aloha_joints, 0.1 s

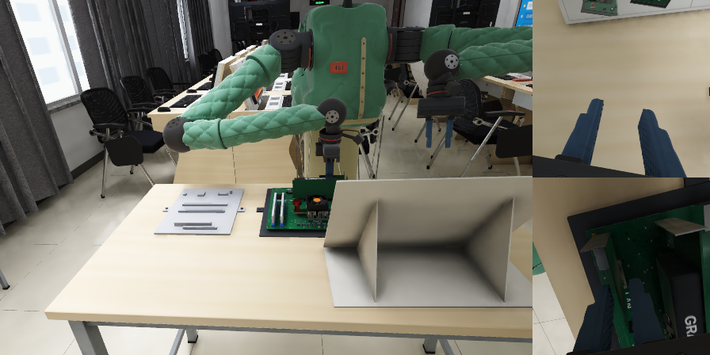R joints 54 48 -70 135 -113 101 -3, 508 -138 869, 0 0 -100, 99 -11 0, 16. L joints 91 51 -94 135 -115 81 -117, 619 134 1006, 39 -8 -92, -38 -92 -8, 34. Torso joints 672. Base. Camera 1452 -335 1325, -90 -1 -43, 2 100 -5
[1.590, 0.895, -1.640, 2.357, -2.003, 1.408, -2.043, 0.31, 0.940, 0.836, -1.224, 2.365, -1.967, 1.758, -0.048, 0.15, 0.672, 0.000, 0.000, 0.000]

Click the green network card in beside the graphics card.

[1.590, 0.895, -1.641, 2.357, -2.003, 1.408, -2.043, 0.31, 0.942, 0.837, -1.223, 2.367, -1.965, 1.760, -0.047, 0.15, 0.672, 0.000, 0.000, 0.000]
